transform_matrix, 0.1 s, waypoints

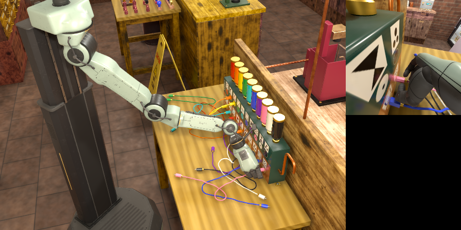R 751 344 35, 25 40 -88, 70 -71 -12, 14, tips 23 32 129, 23 78 130, 8 53 90, -14 48 80. Base. Camera 1251 -811 1331, -52 60 -61, 78 62 -6
matrix: 0.670 0.698 0.251 0.751 0.583 -0.705 0.404 0.344 0.459 -0.125 -0.880 0.035; gripper: 0.014; thumb: 0.023 0.032 0.129; index: 0.023 0.078 0.130; middle: 0.008 0.053 0.090; ring: -0.014 0.048 0.080
base: 0.000 0.000 0.000

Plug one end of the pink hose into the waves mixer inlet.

matrix: 0.667 0.703 0.247 0.745 0.593 -0.702 0.395 0.337 0.451 -0.117 -0.885 0.043; gripper: 0.017; thumb: 0.022 0.029 0.129; index: 0.023 0.078 0.131; middle: 0.008 0.053 0.089; ring: -0.014 0.048 0.079
